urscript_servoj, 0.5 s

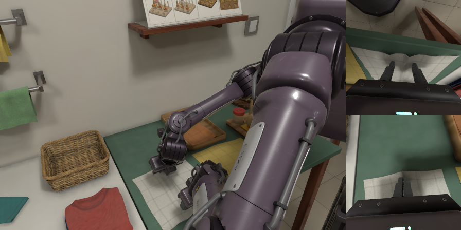R joints 44 -13 -81 52 -49 -78 -31, 473 114 17, 48 -25 -84, -45 -89 1, 2. L joints -8 65 -54 124 -6 -46 60, 303 180 16, 41 -17 -90, 38 93 -1, 45. Torso joints 818. Base. Camera 17 622 648, 53 -68 -51, -80 -59 -4
servoj([0.7741, -0.2341, -1.4092, 0.9054, -0.8543, -1.3546, -0.5365]) # right
rq_move(250) # right
servoj([-0.1339, 1.1367, -0.9375, 2.1718, -0.0991, -0.7976, 1.0495]) # left
rq_move(151) # left
set_torso([0.818])
set_base([0.000, 0.000, 0.0000])

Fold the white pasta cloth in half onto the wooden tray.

servoj([0.7747, -0.2347, -1.4127, 0.8993, -0.8496, -1.3447, -0.5389]) # right
rq_move(254) # right
servoj([-0.1330, 1.1277, -0.9415, 2.1616, -0.0922, -0.7981, 1.0407]) # left
rq_move(173) # left
set_base([0.000, 0.000, -0.0001])
